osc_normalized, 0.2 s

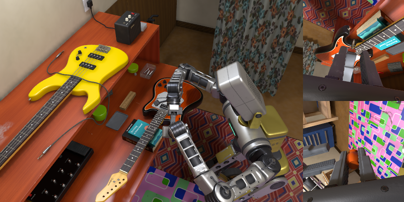R 383 -73 228, 20 78 -59, -8 -59 -80, 17. L 393 -25 257, -6 -51 -86, 97 -22 6, 24. Base. Camera 614 768 1368, -11 -67 -73, -98 19 -3

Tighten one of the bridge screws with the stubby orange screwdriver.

[0.000, 0.000, 0.000, 0.000, 0.000, 0.000, 0.99, 0.000, 0.000, 0.000, 0.000, 0.000, 0.000, 0.56, 0.145, -0.010, -0.181]
